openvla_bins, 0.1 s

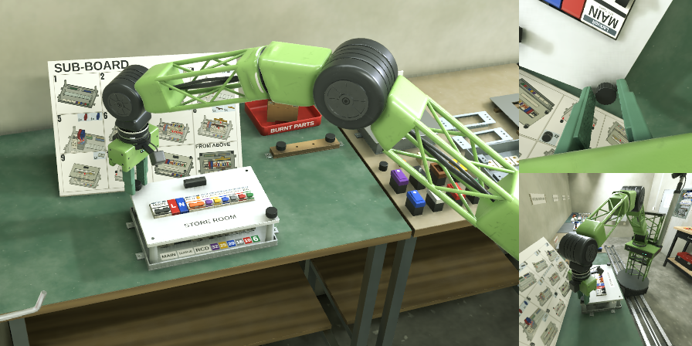R -265 33 1712, -6 79 61, -52 50 -69, 30. Base. Camera 1165, 5 -79 -61

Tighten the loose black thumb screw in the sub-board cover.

128 128 128 126 152 147 25 128 128 128
